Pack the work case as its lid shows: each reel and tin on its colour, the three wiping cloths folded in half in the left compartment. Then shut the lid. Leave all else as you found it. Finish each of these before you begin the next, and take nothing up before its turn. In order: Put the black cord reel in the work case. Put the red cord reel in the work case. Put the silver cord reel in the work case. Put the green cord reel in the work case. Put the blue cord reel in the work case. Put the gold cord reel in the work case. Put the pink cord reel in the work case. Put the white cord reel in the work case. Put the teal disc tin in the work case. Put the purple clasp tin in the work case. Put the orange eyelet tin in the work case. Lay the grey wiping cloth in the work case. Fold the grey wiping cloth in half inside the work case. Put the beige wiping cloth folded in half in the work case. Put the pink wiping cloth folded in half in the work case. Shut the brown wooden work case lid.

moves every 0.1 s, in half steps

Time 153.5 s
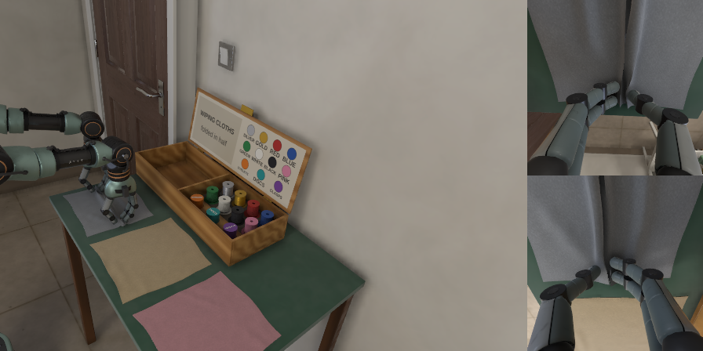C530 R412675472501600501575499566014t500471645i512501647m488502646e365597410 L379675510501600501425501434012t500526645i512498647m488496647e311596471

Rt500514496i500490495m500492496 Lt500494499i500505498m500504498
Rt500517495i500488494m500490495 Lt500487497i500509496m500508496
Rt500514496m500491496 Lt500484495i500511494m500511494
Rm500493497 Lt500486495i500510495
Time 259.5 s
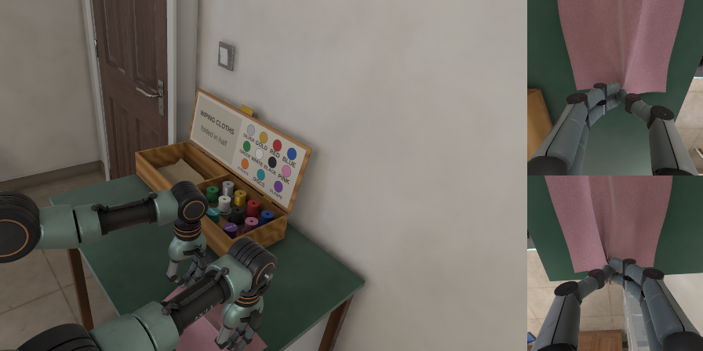C530 R509664365498600502575500566000t500488644i512500645m488501645e458599303 L475664404502600498425500434000t500511645i512498646m488499645e405599365

R500470500501500503500 L498470499497500497500
R500462500503500503500 L499462502
R503454499503500503500 L501452503497500497500
R503446499503500503500 L502446501495500496500
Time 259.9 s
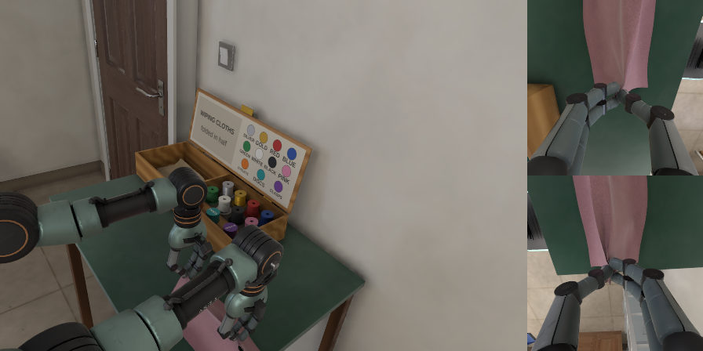C530 R509655366496600504575500566000t500488644i512500645m488501645e458599304 L476655404504600496425500434000t500511645i512498646m488499645e405599365

R504442501505500504500 L501444503495500496500
R502440501505500504500 L501440503497500497500
R500442500506500500500 L499440502498500495500
R500440500507500498500 L500440500500502494500
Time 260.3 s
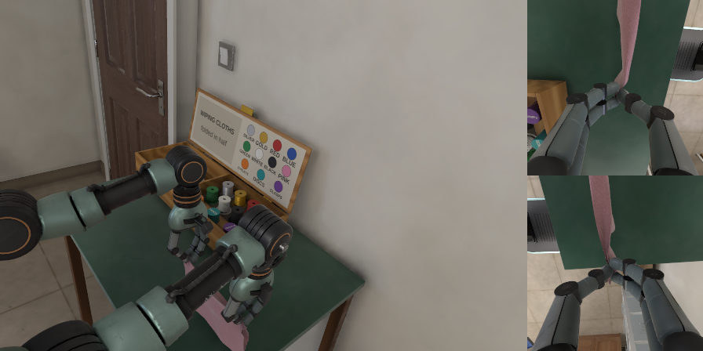C530 R510643367495599509575498566000t500489644i512500645m488501645e459598304 L476643405508599494425502434000t500511645i512498646m488499645e406599366

R498438499507500498500 L498438499501502492500
R499440497507500498500 L498440499501500492500
R499444497506500500500 L498444499500500494500
R501448498506500500500 L500448500500500494500
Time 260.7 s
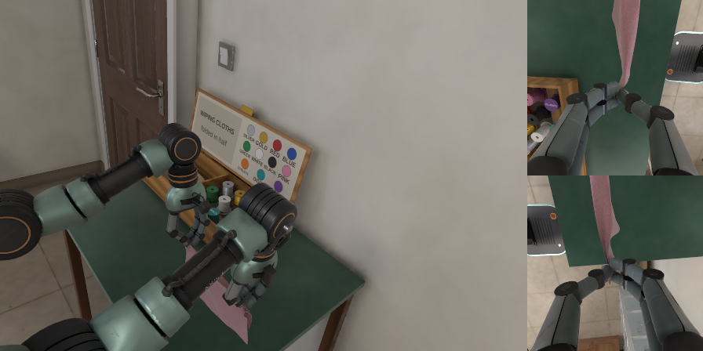C530 R510632367496599514575494566000t500489644i512500645m488501645e459597304 L476632405513599494425506434000t500511645i512498646m488499645e406598365

R500456500504500500500 L500456500500500496500
R500462500504500500500 L498462499500500496500
R498470499 L498470499
R499482497503500499500 L498480499
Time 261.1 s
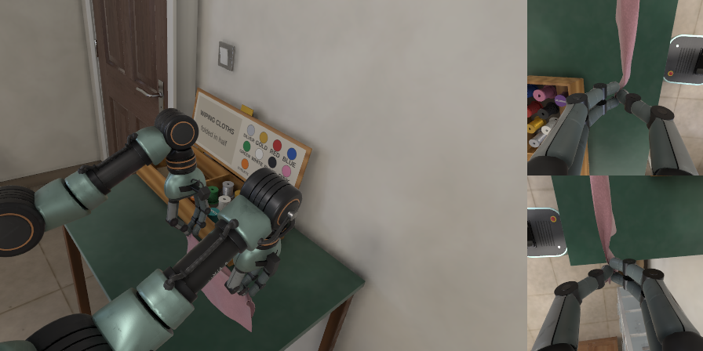C530 R510623367496598517575492565000t500489644i512500645m488501645e460596305 L477623405516599494425509434000t500511645i512498646m488499645e407597366

R498490499
hold
hold
hold
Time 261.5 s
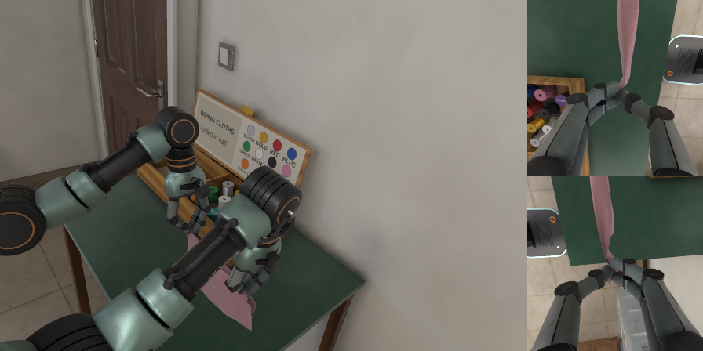C530 R511623367496598518575491565000t500489644i512500645m488501645e460596305 L477623405516599494425508434000t500511645i512498646m488499645e407597366

R497496497
hold
hold
hold
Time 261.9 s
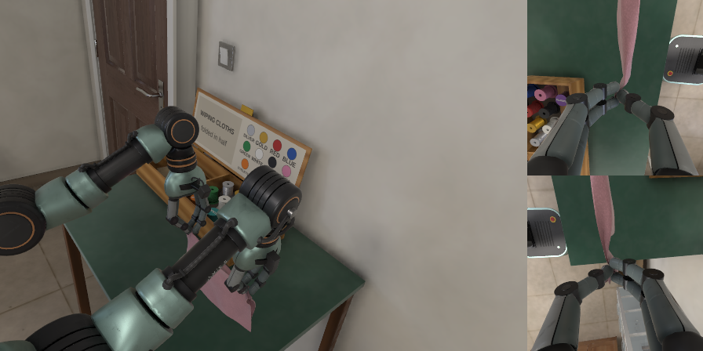C530 R510623367496598518575491565000t500489644i512500645m488501645e460596305 L477623405516599494425508434000t500511645i512498646m488499645e407597366

hold
hold
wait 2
L497496497501500498500 B501504500
B503510500
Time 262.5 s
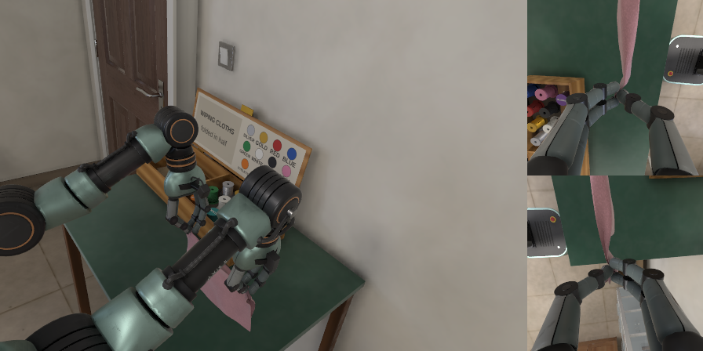C530 R510623367496598518575491565000t500489644i512500645m488501645e460596305 L477622406517598495425509434000t500511645i512498646m488499645e407597367

R497498501 L497498501 B505517500
B507524500
L495500507498500499500 B509532500
B511537500
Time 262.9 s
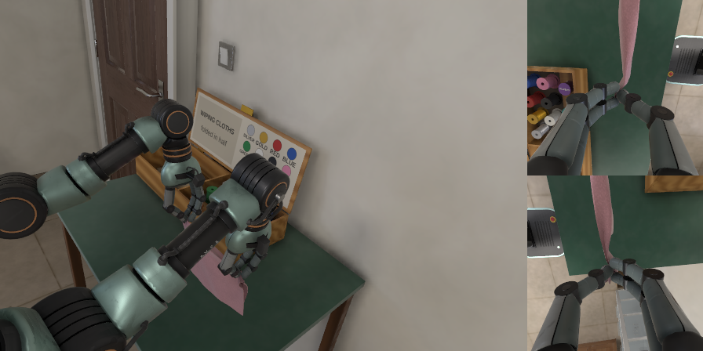C530 R505623378496598518575491565000t500489644i512500645m488501645e456596315 L472623417517598494425509434000t500511645i512498646m488499645e403597377

B513542501
B515549501
B516553500
B517557500
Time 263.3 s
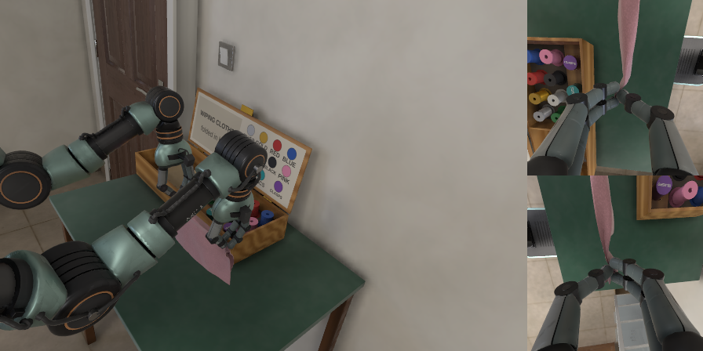C530 R498623396496598518575491565000t500489644i512500645m488501645e447596335 L464623435517598494425509434000t500511645i512498646m488499645e394597396

L496498500 B518562500
B518564501
B519567501
B520569500
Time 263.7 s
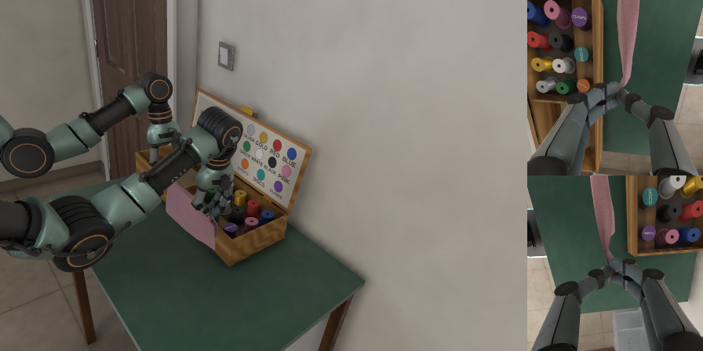C530 R484623427496598518575491565000t500489644i512500645m488501645e436596361 L450623465517598494425509434000t500511645i512498646m488499645e382597423

B521569500
B521570501
B520569501
B520566500
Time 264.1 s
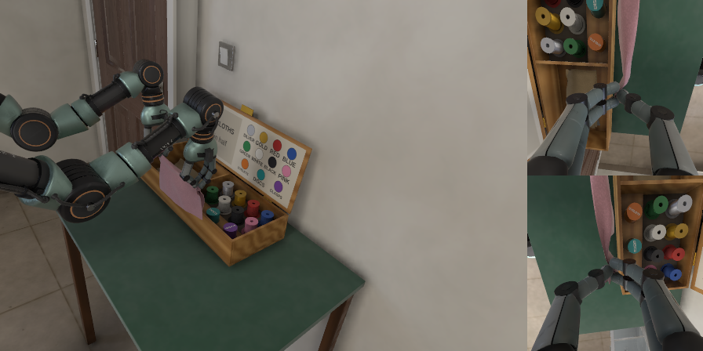C530 R471623456496598517575491566000t500489644i512500645m488501645e423596390 L438623495517598494425509434000t500511645i512498646m488499645e370597452

B519563500
B518561501
B517559500
B516553500
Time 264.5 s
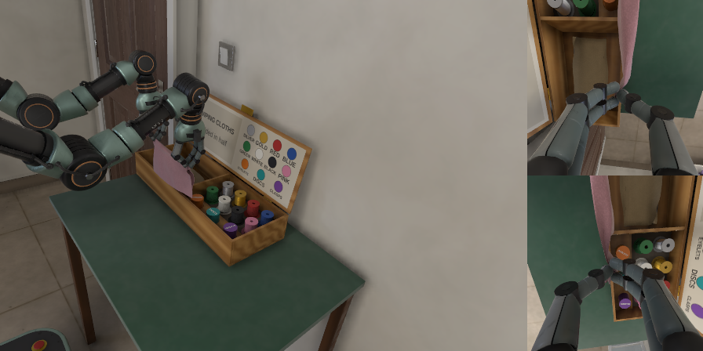C530 R460623481496598517575491566000t500489644i512500645m488501645e412596416 L426623520517598494425509434000t500511645i512498646m488499645e358597477

B514549501
B513543501
B511538500
B509532500
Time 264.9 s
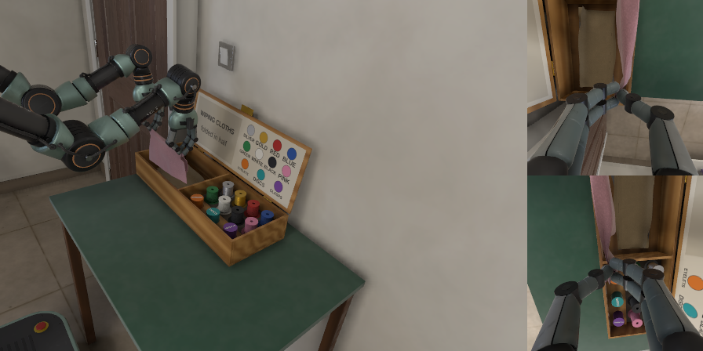C530 R452623499496598517575491566000t500489644i512500645m488501645e403596435 L419623537517598494425509434000t500511645i512498646m488499645e350597496

B507525500
B506518500
B503510500
hold
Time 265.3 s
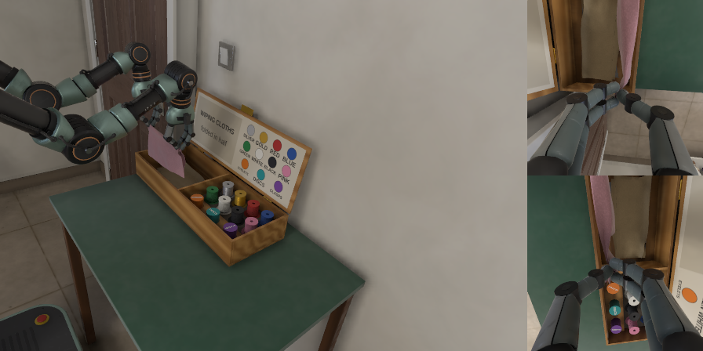C530 R449623506496598517575491566000t500489644i512500645m488501645e400596443 L416623544517598494425509434000t500511645i512498646m488499645e347597504

hold
hold
hold
hold
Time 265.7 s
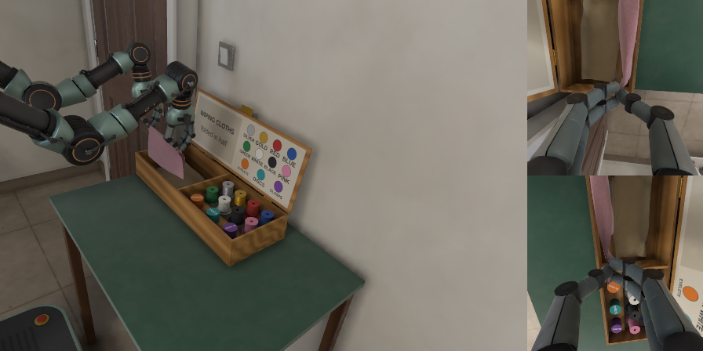C530 R450623504496598518575491566000t500489644i512500645m488501645e400596442 L416623543517598494425509434000t500511645i512498646m488499645e347597504

hold
hold
hold
hold
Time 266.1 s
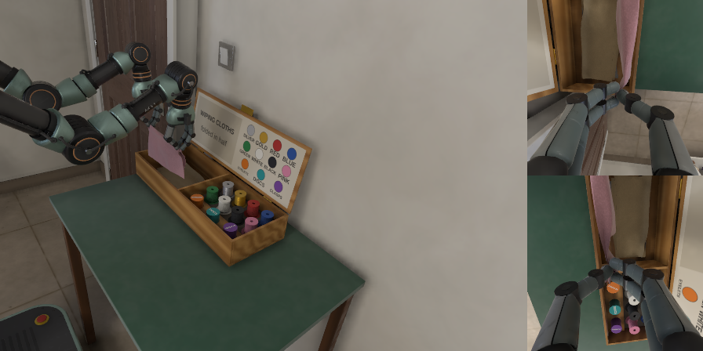C530 R450623505496598518575491566000t500489644i512500645m488501645e400596443 L416623543517598494425509434000t500511645i512498646m488499645e347597504

hold
hold
hold
hold
